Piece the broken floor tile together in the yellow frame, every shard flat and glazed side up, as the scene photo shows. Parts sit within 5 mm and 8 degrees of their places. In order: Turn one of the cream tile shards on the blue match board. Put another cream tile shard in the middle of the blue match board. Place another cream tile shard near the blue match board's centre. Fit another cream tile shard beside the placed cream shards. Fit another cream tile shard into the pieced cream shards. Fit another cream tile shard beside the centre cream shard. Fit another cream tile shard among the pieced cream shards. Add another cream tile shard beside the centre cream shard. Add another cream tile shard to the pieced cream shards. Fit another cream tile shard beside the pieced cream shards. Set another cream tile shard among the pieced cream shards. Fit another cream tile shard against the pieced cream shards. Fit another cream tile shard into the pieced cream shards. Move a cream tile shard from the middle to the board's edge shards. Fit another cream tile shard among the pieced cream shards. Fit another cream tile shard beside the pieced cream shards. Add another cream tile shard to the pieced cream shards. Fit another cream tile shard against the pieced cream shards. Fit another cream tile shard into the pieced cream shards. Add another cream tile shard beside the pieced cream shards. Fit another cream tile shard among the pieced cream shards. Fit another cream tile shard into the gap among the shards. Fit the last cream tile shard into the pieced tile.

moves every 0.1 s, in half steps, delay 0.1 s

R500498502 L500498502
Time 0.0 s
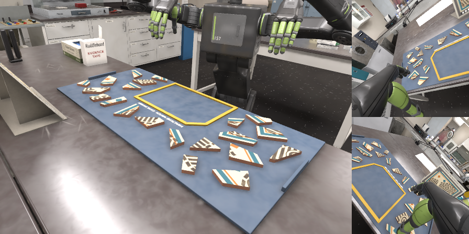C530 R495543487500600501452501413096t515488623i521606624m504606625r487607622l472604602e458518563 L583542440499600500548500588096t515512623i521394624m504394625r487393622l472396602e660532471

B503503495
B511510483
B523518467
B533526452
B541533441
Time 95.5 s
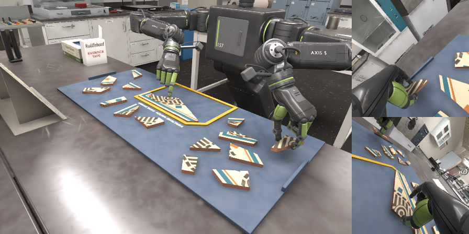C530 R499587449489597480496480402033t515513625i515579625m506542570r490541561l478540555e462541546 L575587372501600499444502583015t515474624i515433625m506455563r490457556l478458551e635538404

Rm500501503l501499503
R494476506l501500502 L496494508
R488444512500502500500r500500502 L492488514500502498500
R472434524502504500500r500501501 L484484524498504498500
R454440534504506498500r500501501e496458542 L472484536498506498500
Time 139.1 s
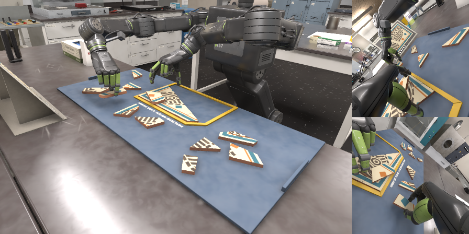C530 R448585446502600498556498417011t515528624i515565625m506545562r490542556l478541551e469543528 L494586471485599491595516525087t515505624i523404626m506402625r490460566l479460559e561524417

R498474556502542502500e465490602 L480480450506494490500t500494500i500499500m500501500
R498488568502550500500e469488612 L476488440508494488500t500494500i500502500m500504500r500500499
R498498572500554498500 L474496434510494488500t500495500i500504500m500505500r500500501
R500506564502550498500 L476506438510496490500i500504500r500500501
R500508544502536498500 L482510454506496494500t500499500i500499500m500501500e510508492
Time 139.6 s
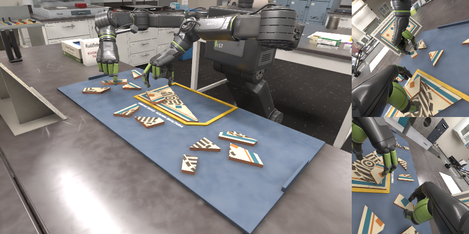C530 R447581463500600499516499401011t515529624i515565625m506545562r490542556l478541551e460540556 L488583456495600498595505530067t515494625i523412626m506411625r490460566l479460559e569523412

R502512526502520498500 L492512472504498496500t500495500i500501500m500502500r500500499e502504498
R502506510500508500500 L498506488t500499500i500502500
Lt500498500i500501500m500502500
Lt500502500i500502500
L504498502
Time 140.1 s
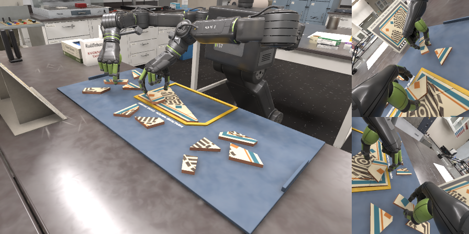C530 R446584467500600500502500400011t515529624i515565625m506545562r490542556l478541551e460540565 L486585451498600501595501531063t515491625i523413626m506414625r490460566l479460559e570524411

R504496500
hold
hold
hold
L504498500
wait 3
L502508498
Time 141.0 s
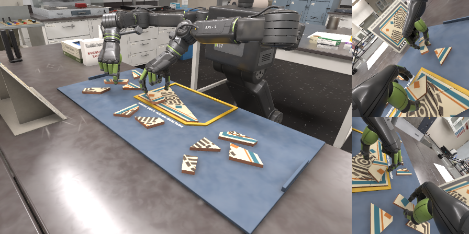C530 R447583467500600500503500400011t515529624i515565625m506545562r490542556l478541551e460540565 L486585451498600500595502531063t515492625i523414626m506414625r490460566l479460559e570524411

L502518496500498500500
L502522496
L502522498
L502518498
L504510500
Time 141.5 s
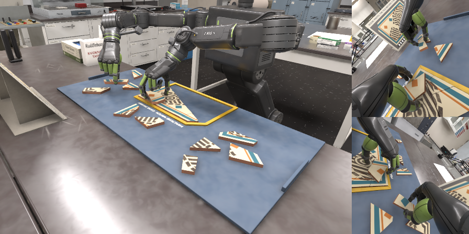C530 R447583467500600500503500400011t515529624i515565625m506545562r490542556l478541551e460540565 L486591450498600500595501532063t515492625i523414626m506414625r490460566l479460559e570527410

L504504500
L502500500
hold
hold
Lt500495500i500505500m500506500
Lt500489500i500511500m500512500
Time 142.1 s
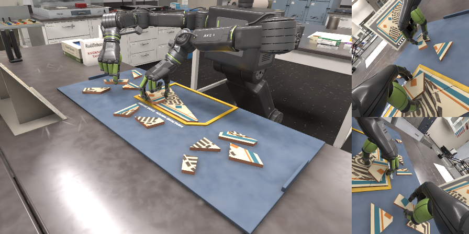C530 R447583467500600500503500400011t515529624i515565625m506545562r490542556l478541551e460540565 L486592450498600500595501532063t515492625i523415626m506414625r490460566l479460559e570529410

Lt500489500i500511500m500512500
Lt500490500i500511500m500511500
Lt500499499i500501499m500501499
Lt500492499i500502499m500502499r500500499l500500499
Lt501485498i500504499m500505498r500500497l500500497
Lt501484497i499507499m500507498
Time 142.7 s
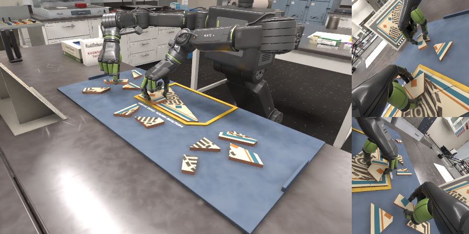C530 R447583467500600500503500400011t515529624i515565625m506545562r490542556l478541551e460540565 L486592450498600500595501532047t515485624i524424625m506424625r490460565l479460559e570529410

Lt501483497i499509499m500509498r500500497l501500498
Li499510499m500510498r500500497l501499498
Ll501499498
L504494500r500500497l500500498
L504490500l500500498
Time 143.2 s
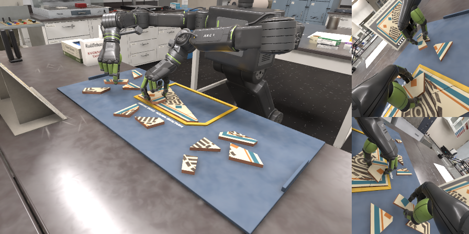C530 R447583467500600500503500400011t515529624i515565625m506545562r490542556l478541551e460540565 L486592450498600500595501532045t515484624i524425626m506424626r490460561l479460555e570529410

L502486500i499508498r500499497l500500498
L502484500
L502482500l500499498
L504482500r499499499
L504486500
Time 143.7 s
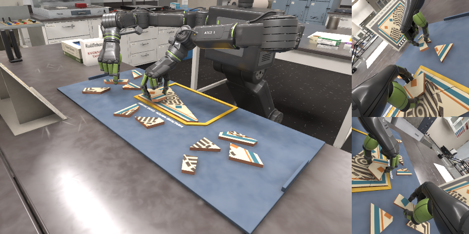C530 R447583467500600500503500400011t515529624i515565625m506545562r490542556l478541551e460540565 L486589450498600500595502532045t515484624i523425625m506425626r491459557l479459552e570527410

L502492502
Lr500499499
hold
hold
L514488494
